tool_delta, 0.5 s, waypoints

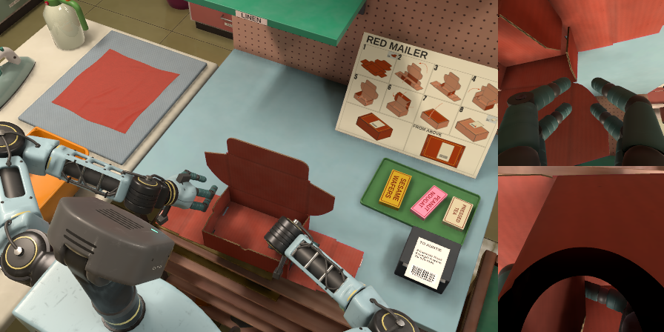R 82 1188 643, 17 92 36, -91 0 42, 0, tips 19 -6 107, 19 7 107, -19 6 107, -19 -7 107. L -147 1068 747, 51 68 52, -71 0 70, 23, tips 18 20 131, 19 -20 131, -19 -20 131, -19 20 131. Base. Camera 2011, -3 79 61, 100 3 0

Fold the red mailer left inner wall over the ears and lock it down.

R502500507500499500501t500510493i500485488m500487488r500514488 L500501501500500500547t500529503i500471503m500470503r500528503
